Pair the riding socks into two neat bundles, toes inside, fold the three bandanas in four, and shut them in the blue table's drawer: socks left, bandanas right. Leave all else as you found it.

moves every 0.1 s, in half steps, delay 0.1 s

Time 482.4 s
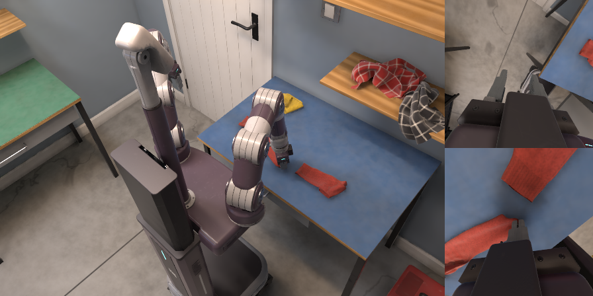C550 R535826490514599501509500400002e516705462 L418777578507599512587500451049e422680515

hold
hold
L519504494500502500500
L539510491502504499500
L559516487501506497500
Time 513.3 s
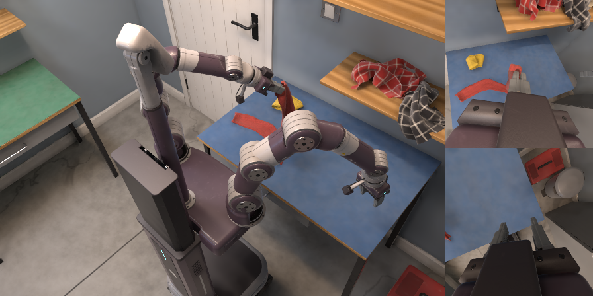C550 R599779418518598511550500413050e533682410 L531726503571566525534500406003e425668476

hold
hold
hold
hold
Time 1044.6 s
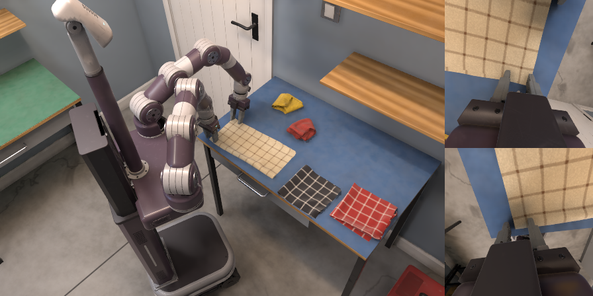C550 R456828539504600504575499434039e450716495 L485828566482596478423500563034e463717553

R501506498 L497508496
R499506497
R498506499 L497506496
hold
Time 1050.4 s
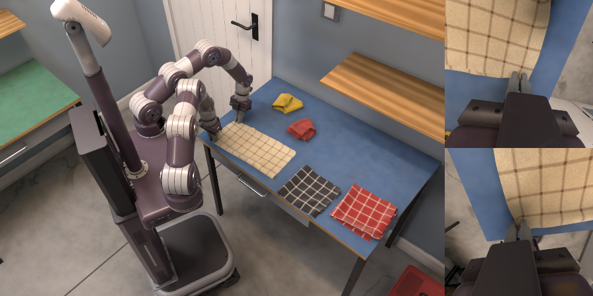C550 R459829537506600503575498434007e451716494 L488828565483597480422499563000e464717551

R504506488498498499497 L501506494498500499506
R499498497500500500500 L499498497500500500500
R500498500500502500505 L498498499
hold
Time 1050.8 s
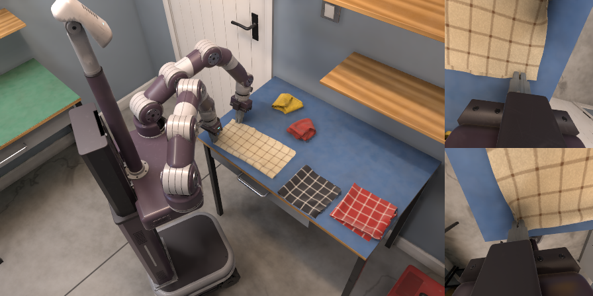C550 R459829537506600503575497434002e451716494 L488828565483596480422499563003e464717551

R498498499
hold
hold
R499500497500500500497
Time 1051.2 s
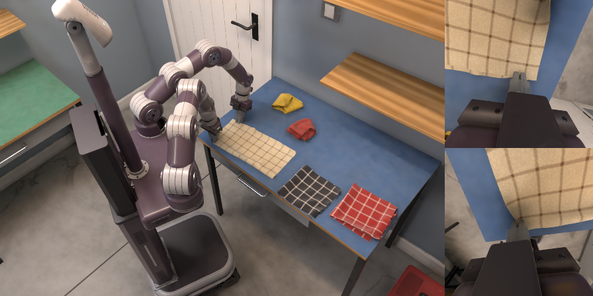C550 R459829537506600502575497434004e451716494 L488828565483596480422499563003e464717552

hold
R499498497500500500505 L498500499
L499502497
R500500500503500499497 L497504496
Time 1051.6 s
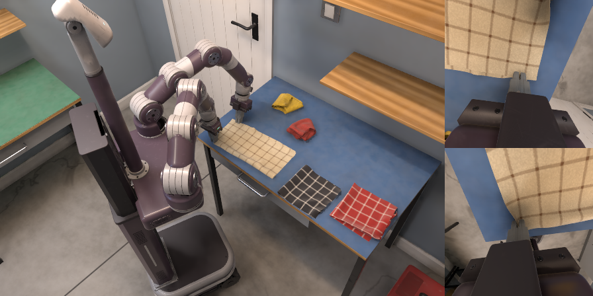C550 R459829537506600502575497434004e451716494 L488828565483596480422499563003e464717552

R500500500 L497506496
R501498498500500500505
hold
L497504496
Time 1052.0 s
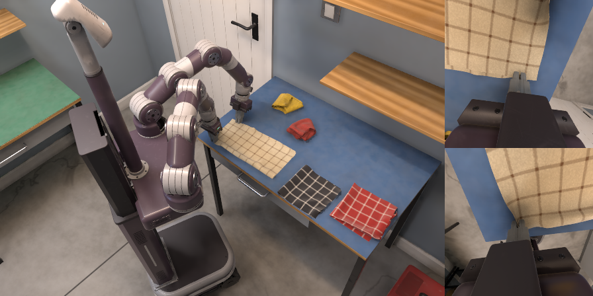C550 R459829537506600503575497434004e451716494 L488828565483597480422499563003e464717552

R498500499500500500497 L497504496500500500506
L496504498
R499498497500500500505 L494504499499500502503
L493504501
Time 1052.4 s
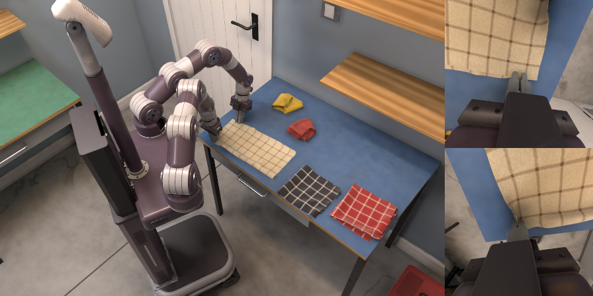C550 R459829537506600503575497434004e451716494 L488828565483597480422499563009e464717552

R500500500500500500497 L492504503500500500505
L492504503
R498498499500500500505 L493504501500500500504
L493504501
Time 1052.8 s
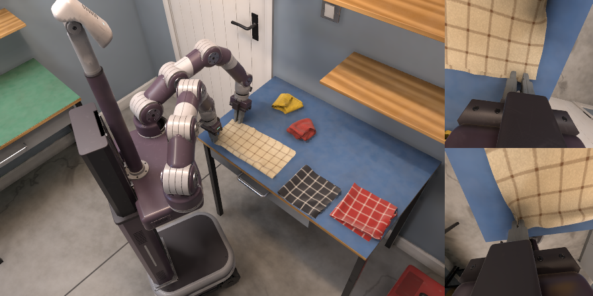C550 R459829537506600502575497434004e451716494 L488828566484597480422500563017e464717552

L493504501499500502504
R499500497500500500497 L492504503
L492504503502500501505
L493506501
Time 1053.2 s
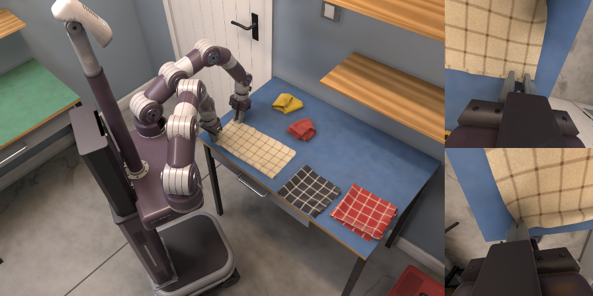C550 R459829537506600502575497434004e451716494 L487828566483597480422500563024e464717553

R501498498501500498509 L493504501499500502504
L493504501
R498500499500500500514 L493504501500500500504
R498500499500500500504 L492504503
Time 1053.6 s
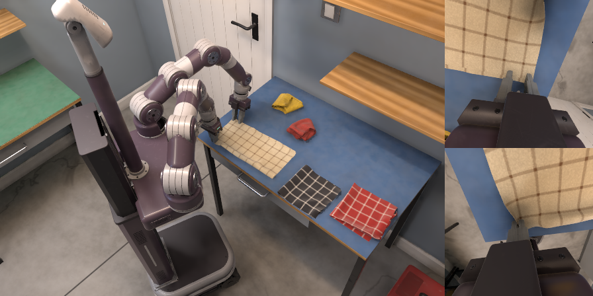C550 R459829537506600503575497434017e451716494 L487828567483597480422499563031e463717553

hold
R498498499500500500497 L493504501
hold
R500498500502500501505
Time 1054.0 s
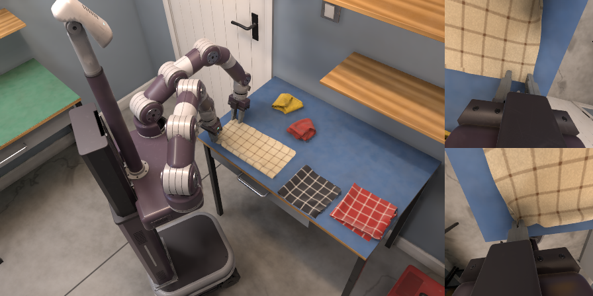C550 R459829537506600503575497434002e451716494 L486828567483597480422499563031e463717553

hold
R499500497500500500497
hold
R498498499500500500505
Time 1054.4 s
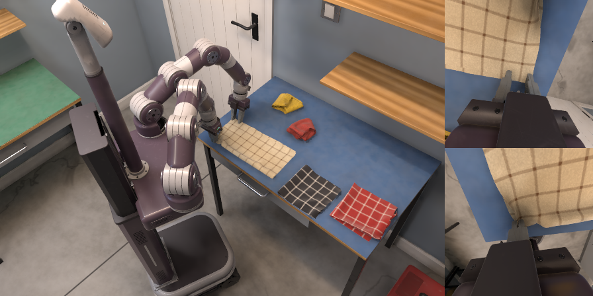C550 R459829537506600503575498434002e451716494 L486828567483597480422499563031e463717553

hold
hold
R501500498500500500497
L496502498
